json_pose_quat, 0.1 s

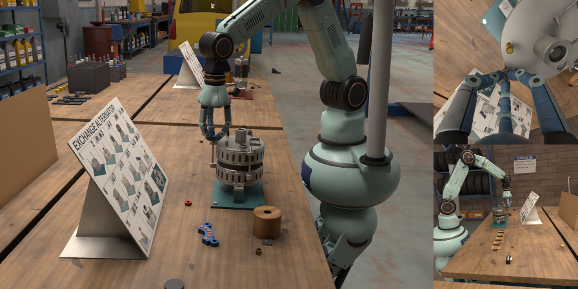R 413 273 171, 1 1 -100, -30 95 0, 8, tips 0 -12 146, 11 6 146, -10 5 147. Base. Camera 358 1418 536, 4 -95 -32, -100 -5 3
{"arm": {"position": [0.413, 0.273, 0.171], "rotation": [0.004, -0.152, 0.988, 0.002], "gripper": 0.008, "thumb": [0.000, -0.012, 0.146], "index": [0.011, 0.006, 0.146], "middle": [-0.010, 0.005, 0.147]}, "base": [0.000, 0.000, 0.000]}

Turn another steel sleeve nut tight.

{"arm": {"position": [0.413, 0.273, 0.172], "rotation": [0.003, 0.091, 0.996, 0.005], "gripper": 0.000, "thumb": [0.000, -0.001, 0.140], "index": [-0.004, -0.002, 0.137], "middle": [0.006, -0.004, 0.137]}}
